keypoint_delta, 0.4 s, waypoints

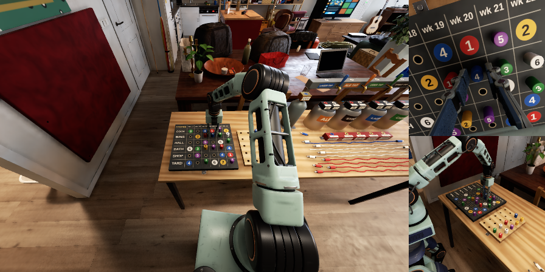R 56 685 596, 1 100 0, 100 -1 3, 33. Base. Camera 1535, 0 77 64, 100 0 0

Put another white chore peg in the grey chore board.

R500489500495499500504499500 B500500500
